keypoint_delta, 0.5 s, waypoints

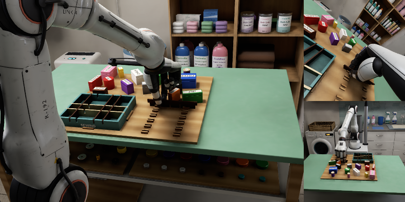R -16 517 972, 4 100 9, 26 -10 96, 0, tips 21 55 177, 34 76 178, 9 76 178, -14 57 93, -30 56 84. Base. Camera 559, -4 47 88, 100 8 0

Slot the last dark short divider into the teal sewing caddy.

R499456501498500495501499504t502520493i498494497m499491496r500500492l501502493 B500500500
